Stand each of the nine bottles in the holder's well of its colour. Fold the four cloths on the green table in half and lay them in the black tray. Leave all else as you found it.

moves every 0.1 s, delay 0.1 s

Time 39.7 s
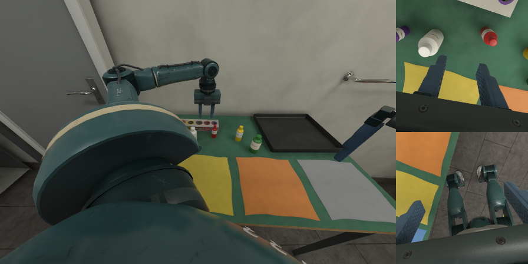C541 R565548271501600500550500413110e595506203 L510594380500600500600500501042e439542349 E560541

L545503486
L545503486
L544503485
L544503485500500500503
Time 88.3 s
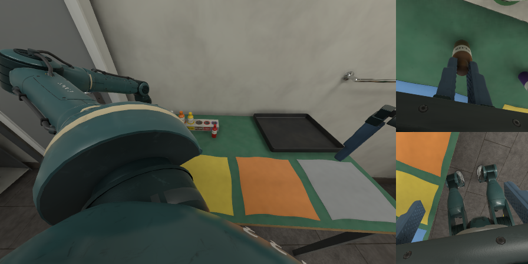C541 R565547271501600500550500413110e595506203 L436614384500600500600500502015e410526321 E560541

L500493500
L500486500
L500480500500501500500
L503476500
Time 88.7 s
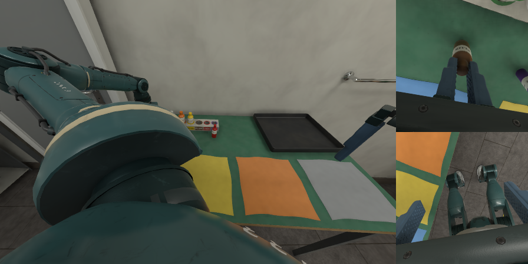C541 R565547271501600500550500413110e595506203 L436610384500600500600500501015e409525320 E560541

L507474501
L514476502
L522481503
L531489504
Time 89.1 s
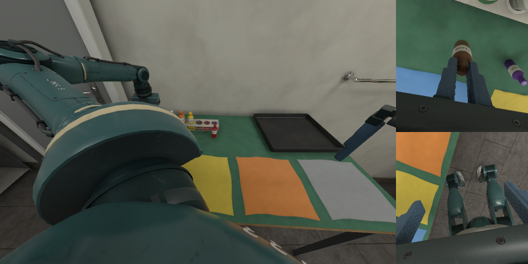C541 R565547271501600500550500413110e595506203 L442598385500600500600500501015e410522319 E560541

L536495506
L540498507
L542499506e514513523
L543500506
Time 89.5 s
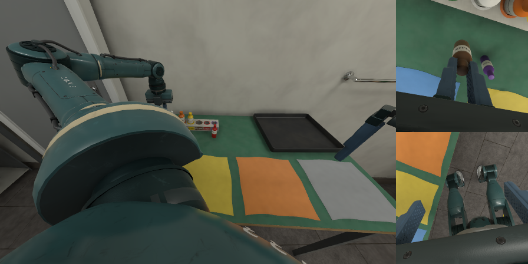C541 R565547271501600500550500413110e595506203 L457597387500600500600500501015e413524325 E560541

L543500507
L542501506
L541501507
L540500508
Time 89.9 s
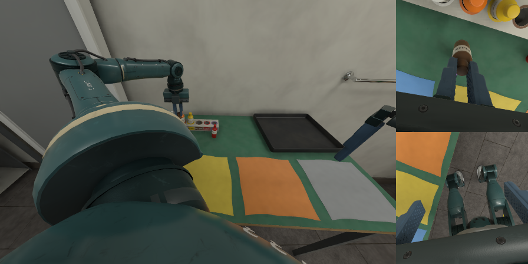C541 R565547271501600500550500413110e595506203 L475597389500600500600500501015e421530335 E560541

L538500509
L535501511
L531501514
L526501517
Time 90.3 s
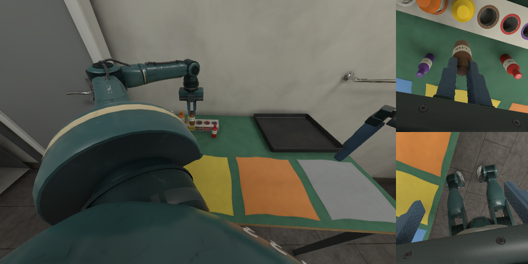C541 R565547271501600500550500413110e595506203 L492597394500600500600500501015e432538345 E560541

L519502519
L512504521
L506506522
L502509519
